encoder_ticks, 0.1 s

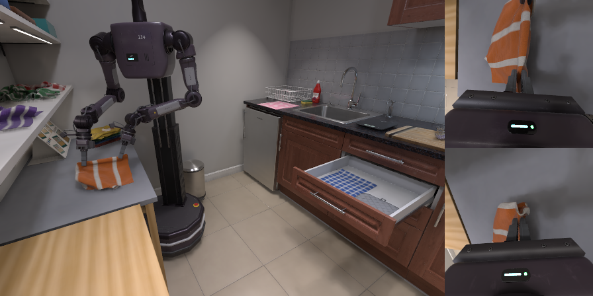R joints -20 7 0 100 -11 -59 75, 414 -243 877, 36 1 -93, -82 -49 -31, 3. L joints -2 10 -69 89 30 -50 -22, 328 -97 881, 47 -25 -85, -81 -49 -31, 9. Torso joints 940. Base. Camera 1304 555 1356, -92 -10 -39, -10 100 -2
1824,2126,2053,3187,1919,1379,2900,3,2030,2163,1263,3062,2392,1479,1800,9,940,0,0,2048

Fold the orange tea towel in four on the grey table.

1814,2131,2070,3166,1900,1401,2890,0,2023,2135,1244,3014,2408,1502,1810,5,940,0,0,2048
